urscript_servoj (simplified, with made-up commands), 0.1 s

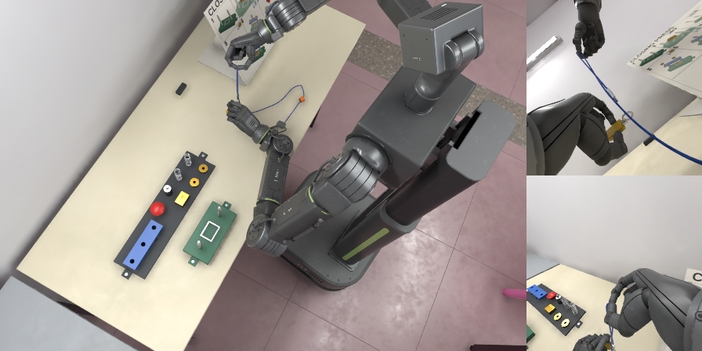R joints 90 30 -90 108 68 -39 83, 491 92 261, -22 63 -74, 94 34 0, 0, tips 15 33 91, 18 42 92, 6 38 53, -8 36 47, -18 35 43. L joints 15 37 -65 110 -73 -68 102, 492 120 74, 88 3 -47, -47 -2 -88, 5, tips 16 -26 90, 16 -50 92, 6 -38 53, -8 -36 47, -18 -35 43. Torso joints 723. Base. Camera 80 643 1292, 15 -32 -94, -79 -60 8
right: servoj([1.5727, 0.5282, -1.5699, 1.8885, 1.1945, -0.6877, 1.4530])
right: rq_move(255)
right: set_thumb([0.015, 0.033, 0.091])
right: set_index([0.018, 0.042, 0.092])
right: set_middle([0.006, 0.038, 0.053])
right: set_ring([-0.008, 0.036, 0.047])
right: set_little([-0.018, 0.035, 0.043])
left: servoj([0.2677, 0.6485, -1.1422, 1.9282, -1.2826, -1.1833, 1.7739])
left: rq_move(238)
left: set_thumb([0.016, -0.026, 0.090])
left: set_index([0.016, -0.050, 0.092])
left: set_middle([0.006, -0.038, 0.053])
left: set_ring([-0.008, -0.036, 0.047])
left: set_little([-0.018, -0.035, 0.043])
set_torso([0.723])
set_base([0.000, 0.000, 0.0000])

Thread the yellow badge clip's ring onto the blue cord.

right: servoj([1.5527, 0.5297, -1.5767, 1.8886, 1.1698, -0.6780, 1.4576])
right: set_thumb([0.015, 0.041, 0.086])
right: set_index([0.017, 0.035, 0.087])
right: set_middle([0.006, 0.038, 0.052])
right: set_ring([-0.008, 0.035, 0.048])
left: rq_move(255)
left: set_thumb([0.016, -0.031, 0.089])
left: set_index([0.016, -0.045, 0.089])
left: set_middle([0.006, -0.038, 0.052])
left: set_little([-0.018, -0.034, 0.044])
set_base([0.000, 0.000, -0.0002])
